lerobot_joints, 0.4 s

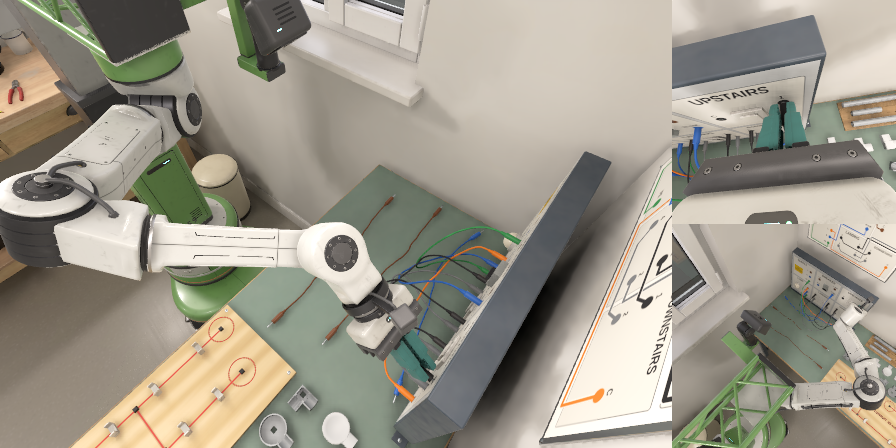R joints 54 108 -107 110 48 -47 -98, 1004 -61 1161, 76 -1 -65, -1 -100 0, 10. Torso joints 467. Base. Camera 995 -226 1691, -39 43 -81, 76 65 -2
{"j1.pos": 53.8, "j2.pos": 107.6, "j3.pos": -106.8, "j4.pos": 109.6, "j5.pos": 48.1, "j6.pos": -47.5, "j7.pos": -98.2, "grip.pos": 11, "t1.pos": 466.8, "forward.pos": 0.0, "left.pos": 0.0, "turn_left.pos": 0.0}

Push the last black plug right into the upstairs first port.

{"j1.pos": 53.1, "j2.pos": 107.2, "j3.pos": -107.0, "j4.pos": 107.9, "j5.pos": 47.8, "j6.pos": -47.0, "j7.pos": -98.7, "grip.pos": 0, "t1.pos": 466.7, "forward.pos": -0.3, "left.pos": 0.0, "turn_left.pos": 0.0}
